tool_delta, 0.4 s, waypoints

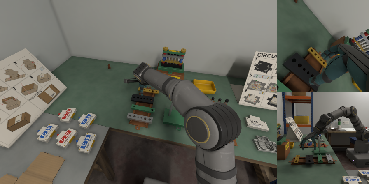R 28 493 542, 0 100 0, 20 0 98, 64, tips 13 1 105, 18 78 105, 3 77 105. Base. Camera 1392, 0 69 73, 100 0 0

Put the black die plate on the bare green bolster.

R501499548501500499501t500500500i500500500m500500500 B500500500
